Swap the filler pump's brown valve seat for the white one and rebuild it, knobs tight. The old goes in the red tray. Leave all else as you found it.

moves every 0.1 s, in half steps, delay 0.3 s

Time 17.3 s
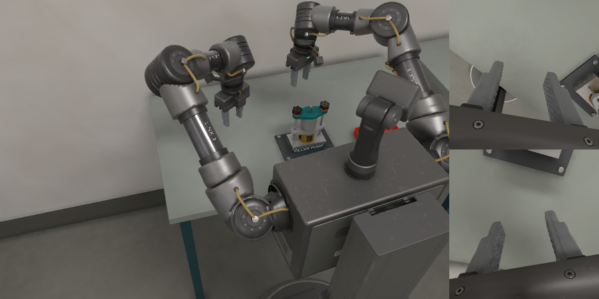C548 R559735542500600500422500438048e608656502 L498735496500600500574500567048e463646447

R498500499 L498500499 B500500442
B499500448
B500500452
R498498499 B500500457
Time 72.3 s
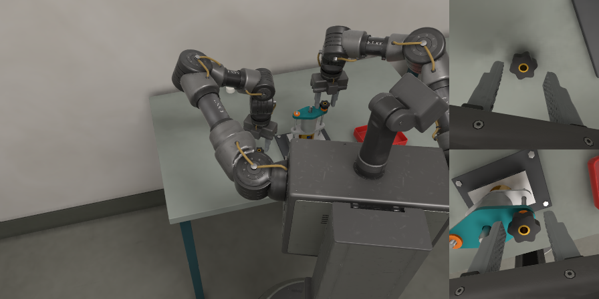C548 R575744519500600500600500492046e622662479 L519782506500600500588500452048e466684494

R501500498500620500500e500500500
R501500498500620500500e500500500
R500500500500622500500e500500500
R500498500500622500500e500500500
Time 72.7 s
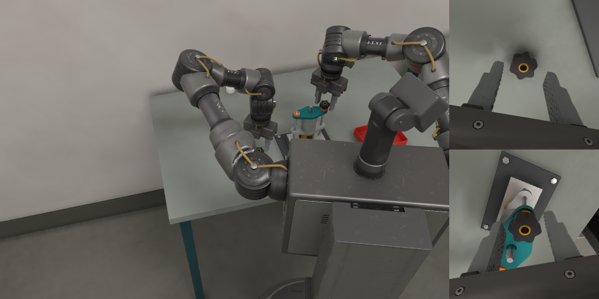C548 R575744519500600500567500426046e622662479 L519782506500600500588500452048e466684494

R500500500500622500500e499502502
R500500500500620500500e500500500
R500500500500622500500e500500500
R501500498500624500500e500502500
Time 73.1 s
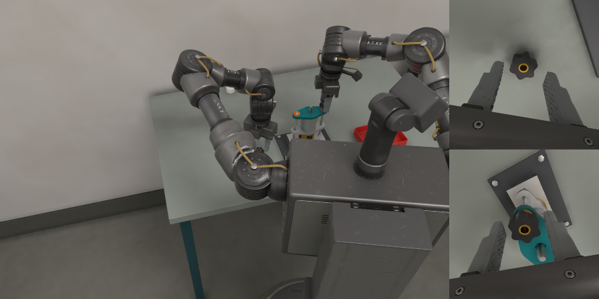C548 R575744519500600500490500401046e622662479 L519782506500600500588500452048e466684494

R500498500500624500500e502502501
R500500500500596500500
R500500500500552500500e500500500
R500502500500516500477
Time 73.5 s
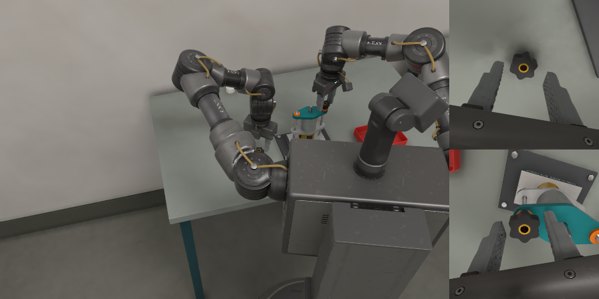C548 R575744519500600500419500442046e622662480 L519782506500600500588500452048e466684494

R500498500
hold
hold
R501498498500474500500
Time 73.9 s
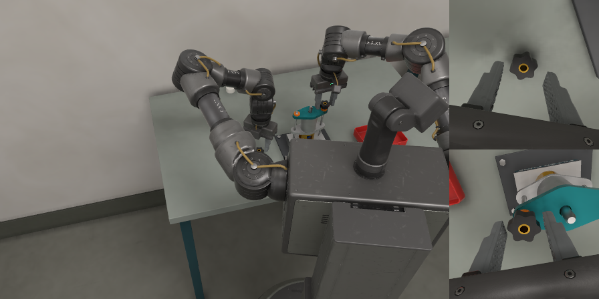C548 R575744519500600500404500472035e622662480 L519782506500600500588500452048e466684494

R501498498500430500500
R501498498500394500500
R501498498500378500500e492470482
R501498498500378500500
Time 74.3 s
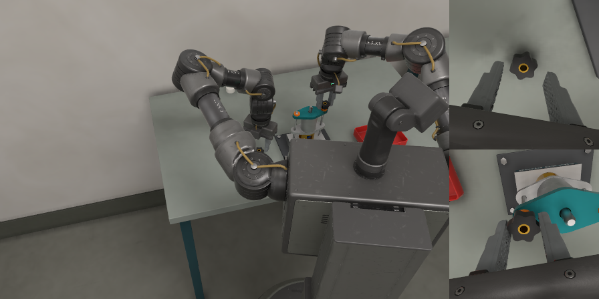C548 R575744519500600500411500454034e622661479 L519782506500600500588500452048e466684494

R501498498500378500500
R503498499500380500500
R502498501500380500500
R502498501500378500500e494492494
